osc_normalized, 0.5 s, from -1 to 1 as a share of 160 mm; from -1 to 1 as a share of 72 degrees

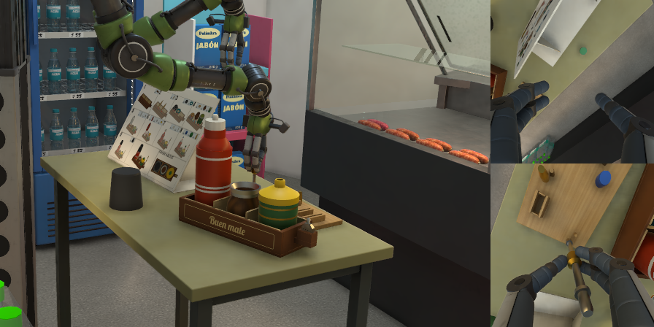R 541 -34 106, -7 -11 -99, -49 -86 13, 10, tips 0 -14 145, 12 13 147, -12 13 146. L 502 235 343, 0 0 -100, 46 89 0, 64, tips 0 41 146, 12 -40 147, -12 -40 147. Base. Camera 247 -1935 666, 13 95 -28, 99 -13 5

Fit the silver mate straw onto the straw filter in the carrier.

[0.027, -0.058, 0.196, 0.000, 0.000, 0.000, 1.00, 0.000, 0.006, -0.003, 0.000, -0.008, -0.001, 0.000, -0.007, -0.002, 0.000, 0.000, 0.000, 0.000, 0.000, 0.000, -0.02, 0.000, 0.000, 0.000, 0.000, 0.000, 0.000, 0.000, 0.000, 0.000, 0.000, 0.000, 0.000]
